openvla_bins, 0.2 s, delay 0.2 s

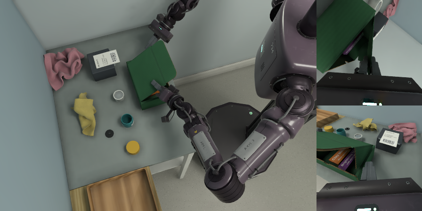R -48 -275 1276, -63 73 26, -71 -68 20, 0. L -13 -95 1166, -60 -59 55, -56 -18 -81, 8. Base. Camera 1953, -1 -41 -91

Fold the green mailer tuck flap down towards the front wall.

122 115 100 135 150 129 0 128 128 128 128 128 128 0 128 128 128
